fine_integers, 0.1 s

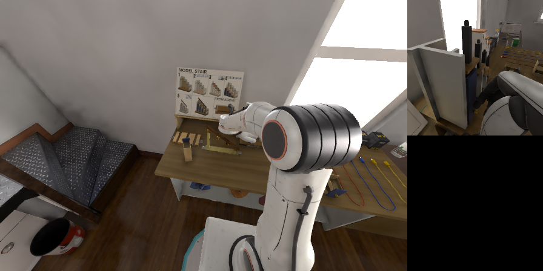R 676 26 107, 54 5 -84, 11 -99 1, 36, tips 22 27 177, 21 107 179, 9 62 105, -14 57 94, -30 55 84. Base. Camera 20 172 718, 69 12 -71, 18 -98 0
67612,2603,10680,-29885,-1653,-8723,3642,2162,2678,17654,2117,10746,17857,902,6154,10490,-1398,5734,9356,-3046,5524,8420,0,0,0

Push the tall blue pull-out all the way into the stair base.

67667,2993,10621,-29783,-1961,-8819,3837,2075,2644,17653,2353,11221,17934,895,6160,10509,-1401,5729,9305,-3015,5538,8420,0,2,0
